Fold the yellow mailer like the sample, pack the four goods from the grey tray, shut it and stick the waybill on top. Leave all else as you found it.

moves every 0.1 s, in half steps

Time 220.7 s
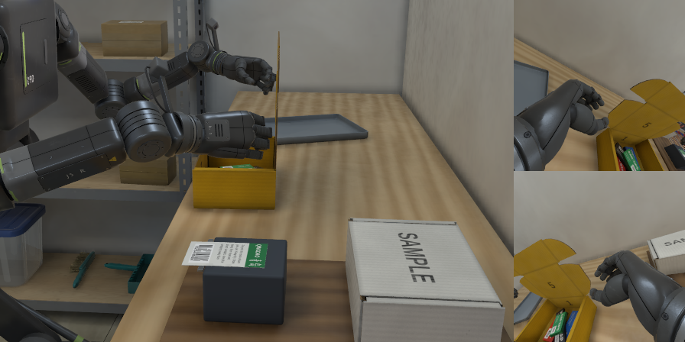C519 R496582514528533590596486476026t515527625i521567625m504567625r487567621l473569609e387590456 L503582640526525407403503474025t515473625i521433625m504433625r488432622l473431609e397607688

R566504542543524518500 L552498445484492502500
R561500561523506511500 L543498444490500502500
R540498551 L526498461
R515498524502498499500
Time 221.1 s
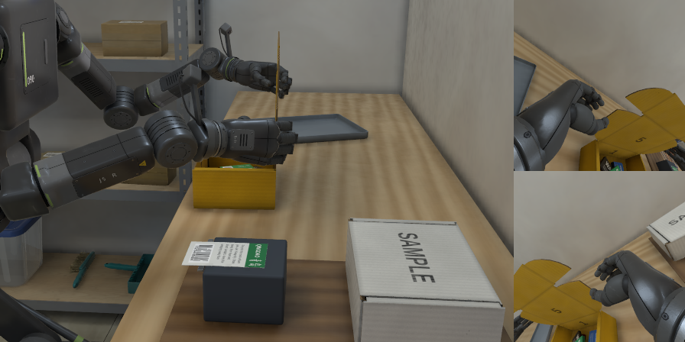C519 R508582523534517593594500466026t515527625i521567625m504567625r487567621l473569609e397595463 L512582630527517405404499472025t515473625i521433625m504433625r488432622l473431609e405609680

hold
hold
hold
R500498500
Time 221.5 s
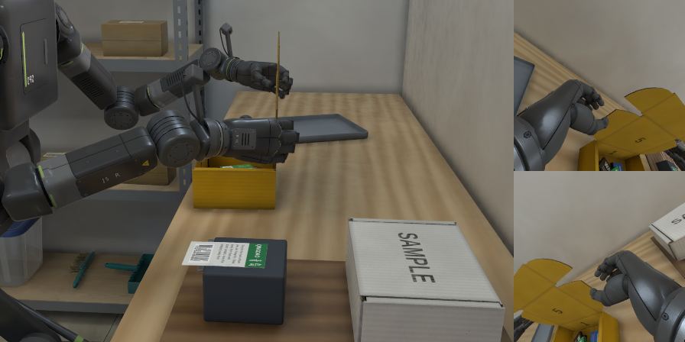C519 R508582523534517593594500466026t515527625i521567625m504567625r487567621l473569609e397595464 L512581630528517405404500472025t515473625i521433625m504433625r488432622l473431609e405609680

R501498502
hold
hold
hold
hold
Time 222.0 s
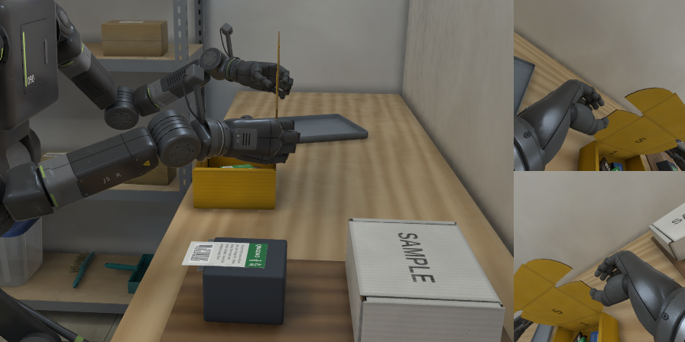C519 R508582523534517593594500466026t515527625i521567625m504567625r487567621l473569609e397595464 L512581630528517405404500472025t515473625i521433625m504433625r488432622l473431609e405609680

R499498520500496500500t500506500i500496500m500495500r500495500l500495500 L498498477500504500500t500494500i500504500m500505500r500505500l500505500
R502498540500492500500 L499498456500508500500
R504498556500488500500t500506500i500496500m500495500r500495500l500495500 L498498441500512500500t500494500i500504500m500505500r500505500l500505500
R505498554500490500500t500505500i500496500m500495500r500495500l500495500 L499500445500510500500t500495500i500504500m500505500r500505500l500505500
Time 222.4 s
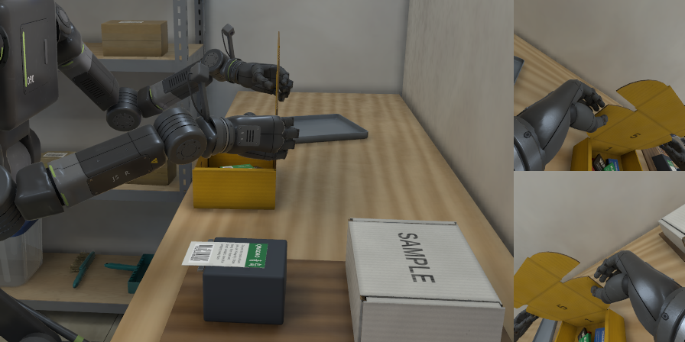C519 R509582530529517594596500471015t515533625i521563625m504562625r487562622l473564609e400596466 L512581622523517404403499477014t515467625i521438625m504438625r488438622l472436609e408610678

R500498536500492500500t500505500i500496500m500495500r500495500l500495500 L498498465t500495500i500504500m500505500r500505500l500505500
Rt500505500i500496500m500495500r500495500l500495500 L498498484t500495500i500505500m500505500r500505500l500505500
R497496503t500505500i500496500m500495500r500495500l500495500 L497496497t500495500i500505500m500505500r500505500l500505500
R496498501500504500500t500505500i500496500m500495500r500495500l500495500 L496498499t500495500i500505500m500505500r500505500l500505500
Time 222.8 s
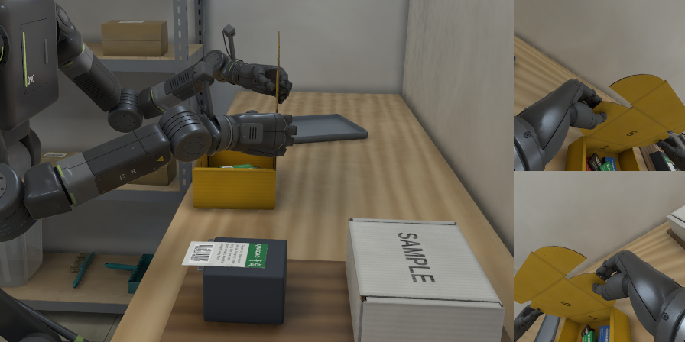C519 R509582534526517595596500473004t515538625i521558625m504556625r487556622l472557609e402597468 L512582618521517404402500478003t515462625i521443625m504445625r488444622l472442609e409610676

R491500503500514500500t500506500i500495500m500495500r500495500l500495500 L489500500500488500500t500499500i500505500m500505500r500505500l501500500
R483500506500526500500t500501499i500495500m500499500r501500500e477540523 L482500498500474500500t500500499i500505500m500502500r500501500
R476498511500536500500i500495500l500500499e470576558 L475498494500462500500t500491497i500502499m500502499r500502499l500501500
R474498512500544500500t500510497i500498499m500497499r501497499l500499499 L472498493500456500500t501480493i499506497m500504498r500503499l500501500
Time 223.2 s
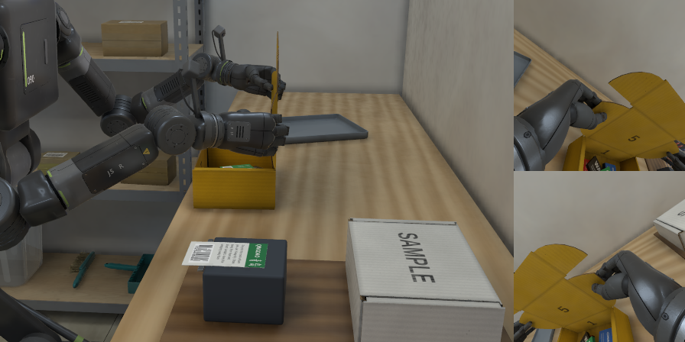C519 R507582534542518589590500457001t515538625i521553626m504554626r488556622l472556609e398603471 L509582618537518409407500462000t515461625i521447625m504446626r487445622l472442610e405614673

R474498512500548500500t502521493i499494497m500494498r500497499l501498499 L473498491500454500500t503471487i499511494m500507496r501504498
R474498512502548499500t503529488i499488494m501491496r500496498l501498500 L472498489500452500500t504470486i499513494m501508495r501505498l501503499
R473500514503548501500t503530486i499486493m501490495r500495498 L472500487498452501500t504472487r501506497e464548379
R471500519503548501500l501497499 L469500486498452501500i499514494e465536392
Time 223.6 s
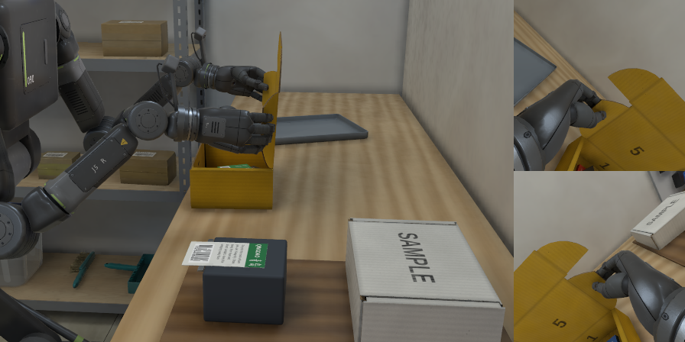C519 R503582536567518572573499432000t515541625i521554625m504554626r487555622l472557610e394620493 L505581617563518424423501436000t515459624i520446625m504446625r487445622l473442609e398624655

R467500525503546501500r501495498e479548629 L465500479498456501500t503473487m500509496r501505498e467526410
R462500531503540501500e479534606 L461500474498460501500e467520421
R467500527503530501500e485520569 L466500476498470501500e474512439
R483498517
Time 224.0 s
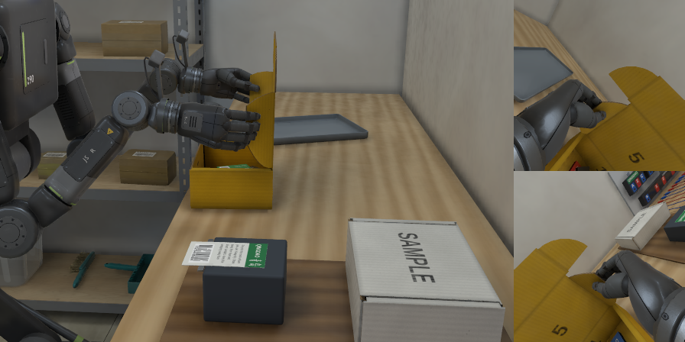C519 R497582539582518555556500417000t515541625i521553625m504554626r488554622l472555609e390627512 L499581614579518441440501420000t515459624i519446625m503446625r488446622l473444609e392628640

hold
L501500496
hold
L498500494t502481492i500510496m501506497r500503499
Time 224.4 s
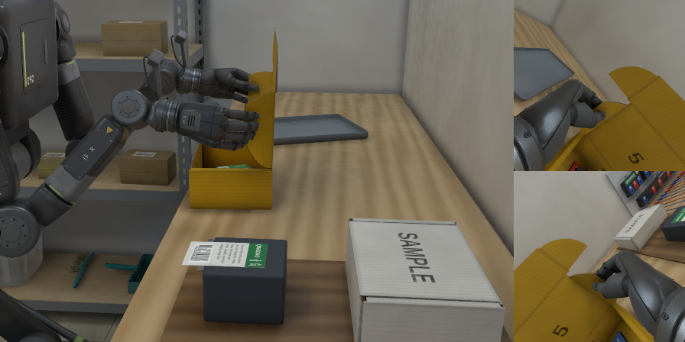C519 R497582540582518554555500416000t515541625i521553625m504553626r488554622l472554609e390627513 L499581613579518441440501420000t515459624i519446625m503446625r488446622l473444609e392628639

L491500486498502501500t501494498i500503499m500502499r500501500e500500511
L483500476498506501500t500501500i500499500m500499500r500499500l500499500e500498530
L478500468500512500500t500501500i500499500m500499500r500498500l500498500e503496550
L479500465500518500500t500502500i500499500m500498500r500497500l500497500e507492559
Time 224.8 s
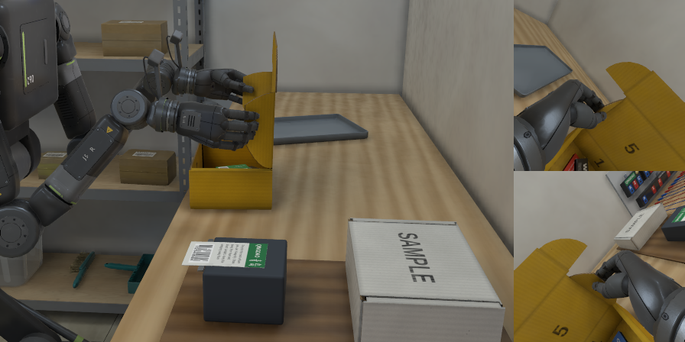C519 R497582540582518554555500416000t515541625i521553625m504553626r488554622l472554609e390627513 L496581609577517438437500422002t515461624i519443626m503443626r488445622l473443609e392628643

L482500464500524500500t500502500i500499500m500498500r500497500l500497500e508490557
L486500462498528501500t500506499i500496499m500495499r500494500l500493500e508490546
L493500462500530500500t500512499i501488499m501491499r500491500l500492500e508492529
L496500465500530500500t500519499i501485499m501483499r500486500l499486501
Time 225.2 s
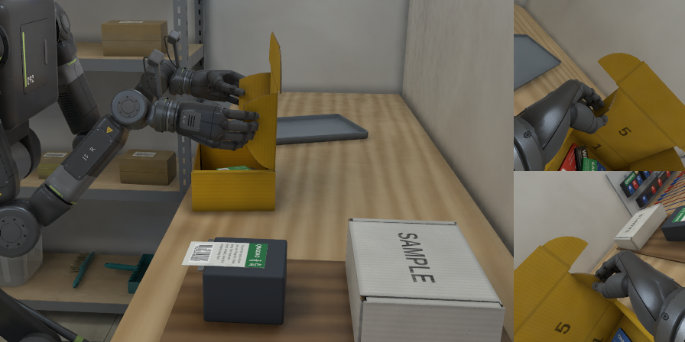C519 R497582540582518554555500416000t515541625i521553625m504553626r488553621l473553608e390627513 L493581603565517426425500434022t515471624i520433625m504434625r488437622l473435609e393626652

L499500468500528500500t500523498i502480498m501486498r500484500l500487501
L501498474500526500500t500512500i502484498m501484498r500489500l500487500
L500498483500520500500t500503500i502490498m501490498r500494500
L494498496500514500500t500497501r500498500
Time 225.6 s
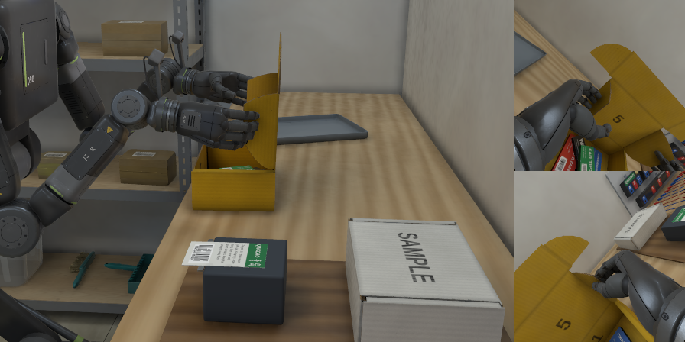C519 R497582540582517554555500416000t515541625i521553625m504553625r488553621l473553608e390627513 L493582598553517417416500446057t515486624i522412623m505415623r488423622l473421609e396624658

L487498511500502500500i501501500m500499500
L482498528500494500500i500505501m500502501
L487498541500492500500i500507501m500503501
L497498550i499507501m500506501
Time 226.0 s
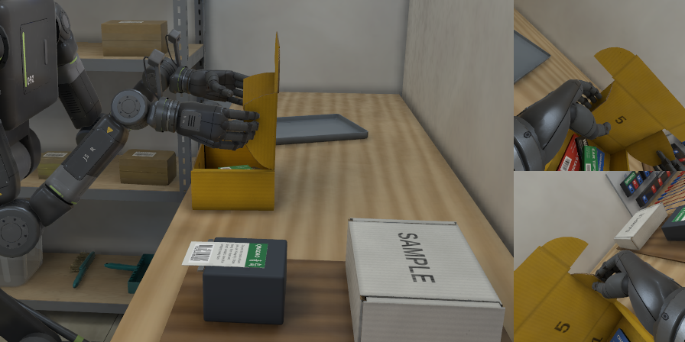C519 R497582540582517554555500416000t515541625i521553624m504553625r488553621l473553608e390627513 L491581604555517419417500444052t515484624i522416624m505416624r488423622l473420609e393624661

L514498557i499507501m500506501
Ri499487495m500490495r500497499 L531498550i499506501m499505501e512476549
L551500517e536480517
L558498483
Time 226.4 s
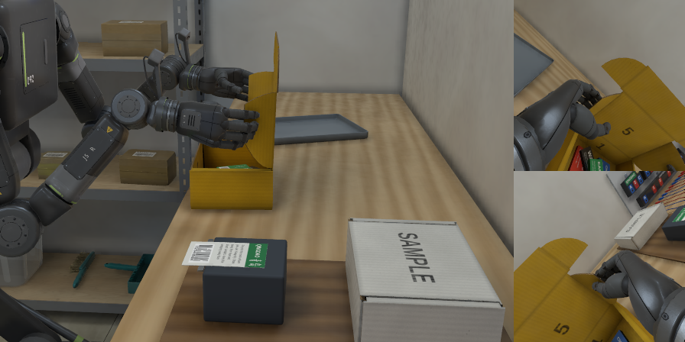C519 R497581540582517554555500417000t515541625i522553625m503553625r488553621l473553608e390627513 L497582610555517418417500444046t515484624i521422625m504422625r488423622l473420609e394620669

L539498462m500501500
R499500498 L513498465
L497498480
hold
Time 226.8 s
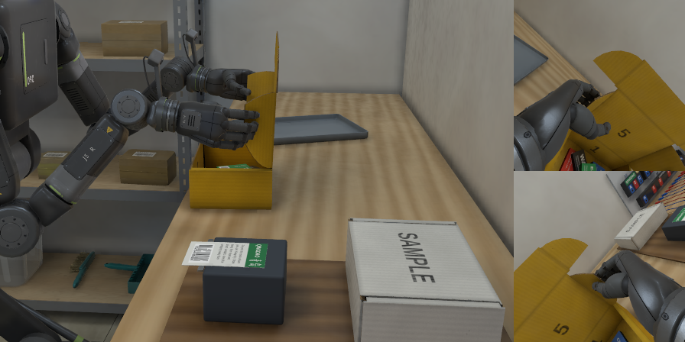C519 R497582540582517554555500417000t515541625i522553625m503553625r488553621l473554609e390627513 L500581605556517419417500444047t515484624i521421625m504422625r488423622l473420609e399621663

Li500502500
hold
Rt503527487
R496500506t501514496i499494498m501495498r500499499e500500494 Li500503501
R489500517500498500500t500499500i500501500m500501500r500501500e499496481
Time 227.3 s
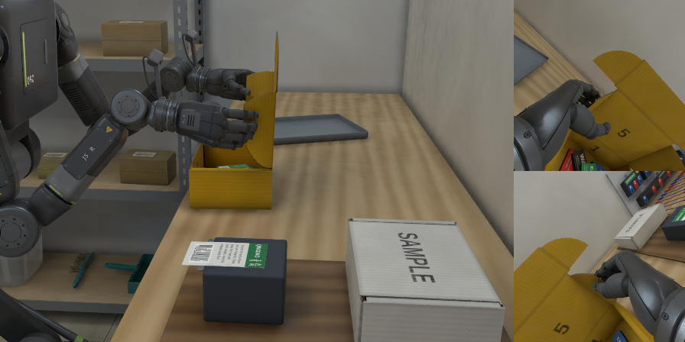C519 R496582540582517554555500416000t515540625i522554625m503553626r487554621l473553608e390627513 L500581605556517419418500443047t515484624i521421626m504422625r488423622l473420609e399621663

R482500528500492500500l500501500e497496474 Li500504500
R480500533500484500500t500499500i500501500m500502500r500502500l500503500e494496472 Lm500501500
R481498537502478499500t500498500i500502500m500502500r500503500l500504500e496496472
R486498537500476500500t500497499i500502499m500503499r500504500l500504500 Li501503500
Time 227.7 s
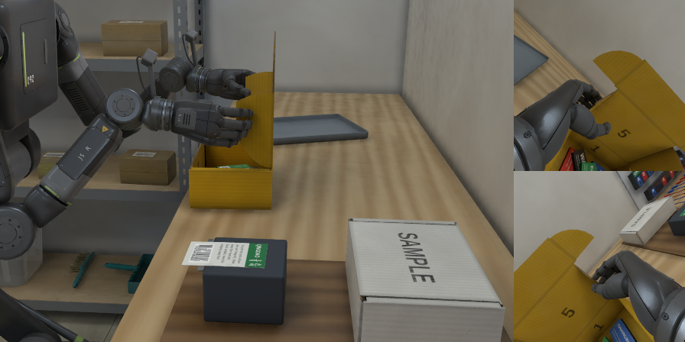C519 R493582546577517562563500422008t515536626i522559626m503558626r487556621l473557608e389626508 L500581605556517419418500443046t515484624i521423625m504423625r488423622l473420609e399621663

R492498537500474500500t500492498i500508499m500508499r500509500l500508500
R496498536500472500500t500487498i500514499m501510499r500512500l499512501
R499498532500470500500t499481497i499518498m501517498r500515500l499516501
R501498527500472500500t500483499i499519498m501515499l500513501
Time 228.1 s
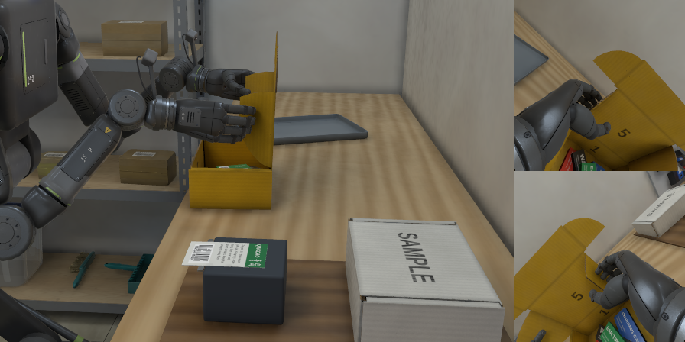C519 R492582553565517574575500434040t515520623i522576624m503573625r487571621l472571610e390624501 L500581605556517419418500443046t515484624i521422626m504423625r488423622l473420609e399621663

R503500520500476500500t500492501i498515498m501509500r500510500l500511500
R500498511500482500500t500499502i498509499m500502501
R496502482512480493500t500502501i499500501 L489502510489510493500i500503499
R493506445530474483500i501492502 L475506530471526485500
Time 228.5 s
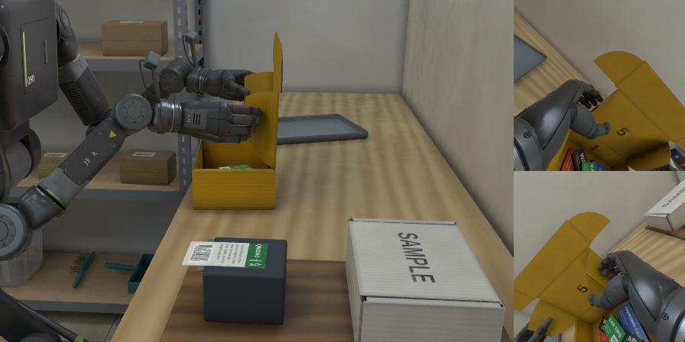C519 R491582554554513583584501445052t515516624i520587624m504578625r487578621l473579609e391621494 L499582606553513416416500446045t515484624i521424625m504423625r488423622l473420609e398621664

R493510417542466476500i501490502m501498500 L465508549458538479500
R494506408544464475500 L466506557456542480500
R499502417538464482500 L478502555462540484500i500499500
R507498431526466488500e530350367 L497500550475536490500i500498501e538336650
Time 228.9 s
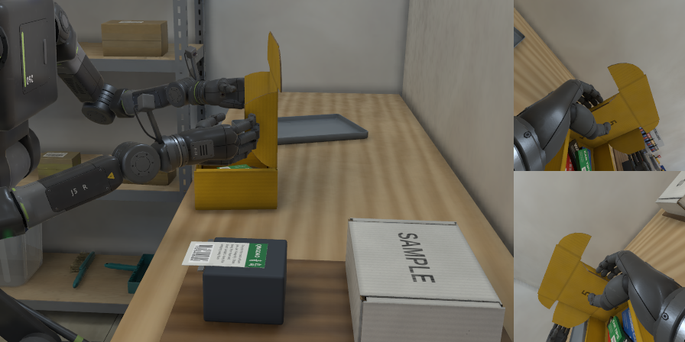C519 R490582539533483593594500466046t515516624i521578625m505577625r487578621l473580609e383606469 L493582615529485406404500471044t515484624i521425625m504423625r488423622l473420609e390608690

R514498444513468495500i500499500e548350399 L510500550485534495500e560330617
R514498452505468496500e549376435 L513500548493532498500
R515498454501464496500e548404463 L514498544497536497500
R517492464492458490500e559428487 L518492536505542490500
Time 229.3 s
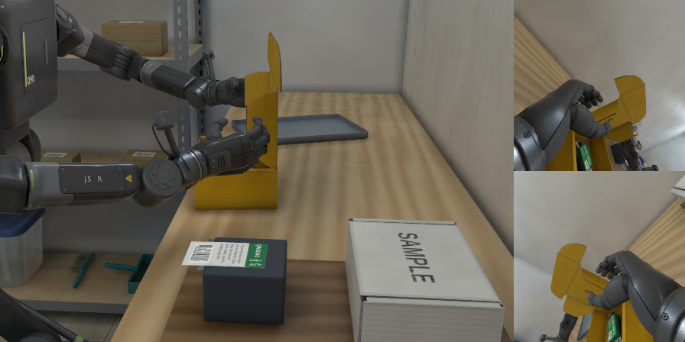C519 R492582529512479597599498487046t515516624i521577625m505577625r487578621l473580609e392582454 L495582624508479402400501492045t515484624i521423626m504423625r488423622l473420609e401581706

R520490473484452485500e572440504 L520490527513550483500
R522484490477450477500 L523486511523552475500
R523478504471450468500 L523480494528552466500
R525474516469452462500 L524474483530550459500
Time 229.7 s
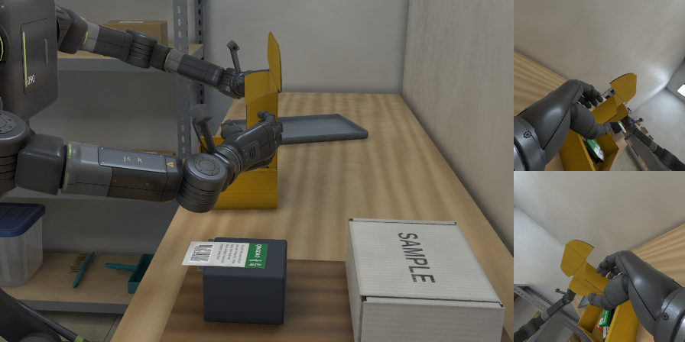C519 R495580528479495598596482520046t515516624i521577625m505577625r487578621l473580609e407573457 L498580625473496404405517526045t515484624i521423626m504423625r488423622l473420609e415571702

R530474519468454460500 L528472479528546460500
R549478518476464468500 L547478478522536468500
R569484515484476480500 L569484479515524477500
R559490510492488490500 L558492485507512489500
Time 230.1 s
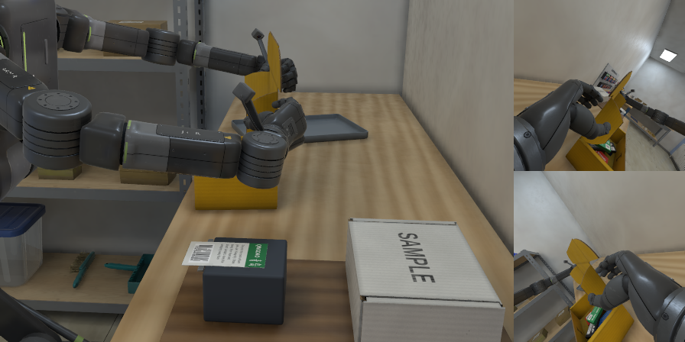C519 R505577531459515590585470543046t515516624i521577625m505577625r487578621l473580609e426569471 L508577622454515413418529549045t515484624i521423626m504423625r488423622l473420609e433567687

L529496492502504495500
hold
L494494500
hold
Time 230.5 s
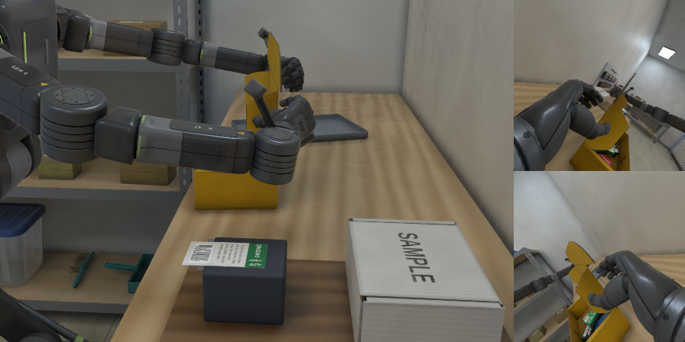C519 R507577531458516589584469545046t515516624i521577625m505577625r487578621l473580609e431568476 L509577621453516413419530550045t515484624i521423626m504423625r488423622l473420609e437567682

R500500500
hold
hold
hold
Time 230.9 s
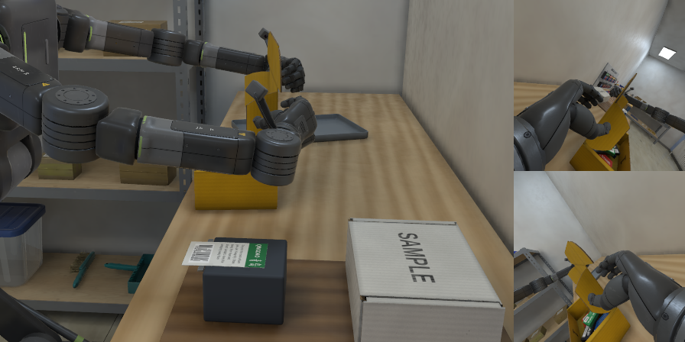C519 R507577531458516590584470544046t515516624i521577625m505577625r487578621l473580609e431568477 L510577621453516413418530549045t515484624i521423626m504423625r488423622l473420609e438567682

L496496501
R494496502 L496496499
R494496502 L496496499
hold
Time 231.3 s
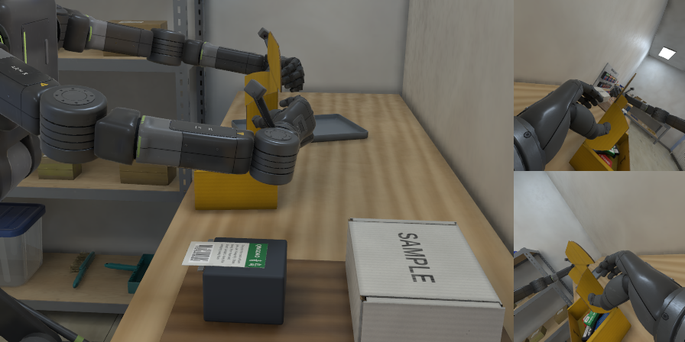C519 R507577531458516590584470544046t515516624i521577625m505577625r487578621l473580609e431568476 L510577621453516413418530549045t515484624i521423626m504423625r488423622l473420609e437567682

hold
R502496529500494500500 L485498476500494500500
R504498558500490500500 L473498448500490500500
R498498577499486496500 L463498435501490496500
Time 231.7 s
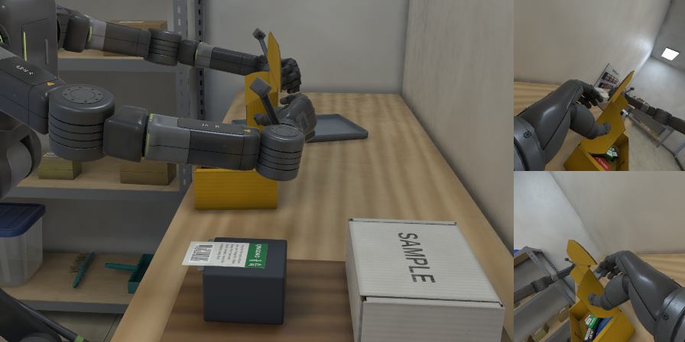C519 R507577538455516588582470548046t515516624i521577625m505577625r487578621l473580609e433568479 L507577615457516411417530546045t515484624i521423626m504423625r488423622l473420609e435567686

R489500570499488492500 L465500438501494491500
R478502555498490484500 L464504447503500484500
R466508542499494479500 L462510454503504480500
R457516528499496473500 L458516466503504473500
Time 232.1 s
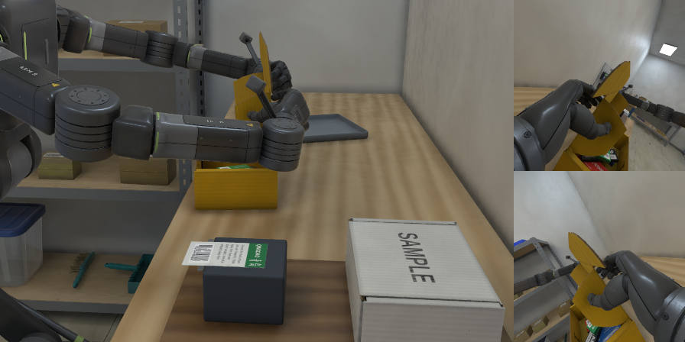C519 R503578548451522585576462553046t516516624i521577625m505577625r487578621l473580609e434570482 L501578606459522412420538547046t516485624i521423626m504423625r488423622l473420609e432569689

R453524517497496469500 L453524477504504469500
R452530509498494467500t499501500 L452530486505504466500
R453532505498494467500 L452532492507506466500t498498500i499500499
R454536502496492465500 L456536495507508468500
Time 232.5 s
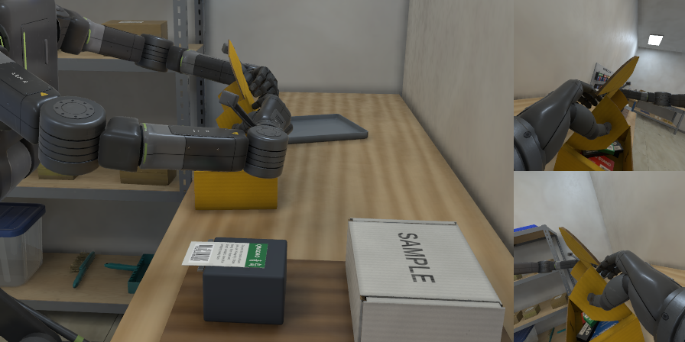C519 R495585549454533583564447556046t516516624i521577625m505577625r487578621l473580609e430573477 L492585604462534414431552551046t516484624i521422625m504423625r488423622l473420609e428572691

R457536499492490467500 L459538498510512469500
R462536488486484469500t498501500 L462534507514516469500
R468534478481482471500 L466534519521518469500i500501500
R473534472479482467500 L471534526522518468500
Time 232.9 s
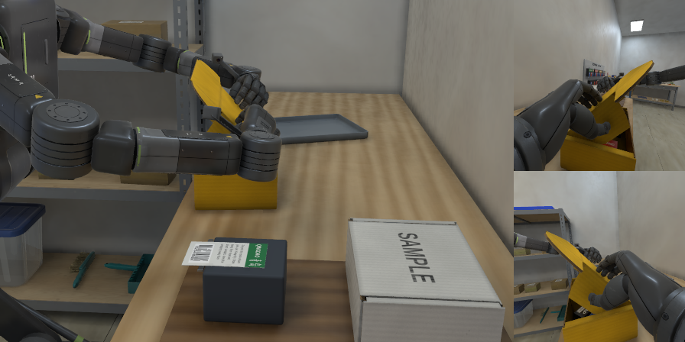C519 R488592546455550574546442567047t514517624i521579626m505578625r487578621l473580609e428574475 L486592606462550422448559563046t514483624i521421625m504423625r488423622l473420609e426573693

R473536474482486464500t501500500m499500500 L473536525521514465500i500502500
R472542481488490455500i500497500 L472540517516510456500t501501500
R472546489493496447500 L471546508510504447500i500502500
R475550494500498441500 L475550501505502443500
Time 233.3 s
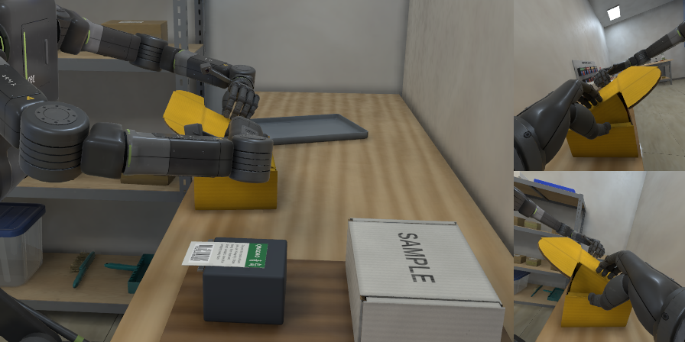C519 R484601543469566568524436573046t515517624i521578626m504578625r487578621l473580609e425574471 L481601609475567429470564571046t515484624i521423625m504422625r488423622l473420609e423572696

R480552497501500440500i500497500m500498500 L478550499502500442500i501502501
R485550499503500444500 L485550499503500444500
R489548500502500448500 L489548500502500448500
R492532501501500463500i500497499 L494532500501500463500i500501500
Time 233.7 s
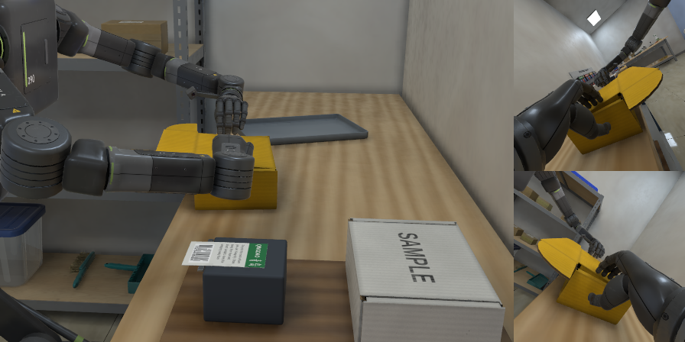C519 R483611543494572570500430572046t515517624i521577626m504578626r487578621l473580609e419579468 L480611609500572431494569572045t515484624i521423626m504423625r488423622l473420609e418577698

R497510497500500487500 L497510503500500487500
R503476480498500524500m501498499 L502474518500500523500
R509450461499500549500i500499500m501499499 L506448538499500549500i500501499
R510432435500500553500i500501500 L504430564496500553500i500499499
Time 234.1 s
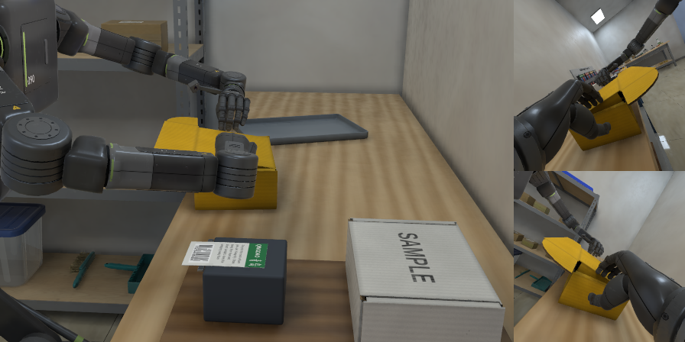C519 R483606538483570569511431572044t515517624i521575625m504576625r487578621l473580609e419578468 L480606613489571430483568571045t515484624i521425625m504423625r488423622l473420609e418576699

R503430416502500540500m500501500 L495432585495500540500
R491426401503500520500i500502500 L485428599495498521500
R484422404 L478422596496498506500
R477406438501500504500 L473406561496500501500
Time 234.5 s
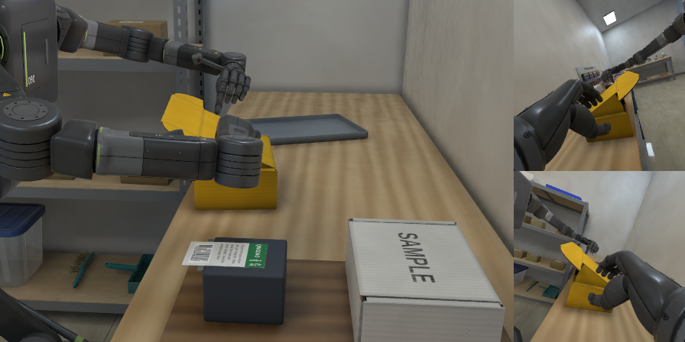C519 R482592521474566570520432571045t515517624i521577625m504577625r487578621l473580609e418571463 L477592631481566428474567569046t515484624i521423625m504423625r488423622l473420609e412568705

R473388480499500504500e475450467 L472390517499502504500
R471378515498500507500e479448472 L472378482501502508500
R473384525499500509500e484452478 L475382473502500510500
R480420520 L482420479
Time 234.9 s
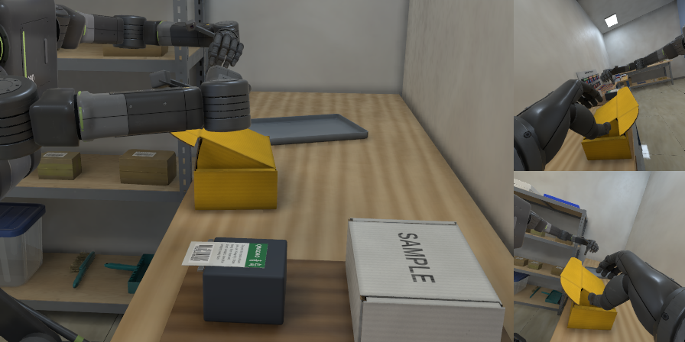C519 R477571522471566570523434572045t515517624i521577625m504577625r487578621l473580609e413562458 L472571629477566428471566569046t515484624i521423625m504423625r488423622l473420609e408560709

L490464489
hold
hold
hold
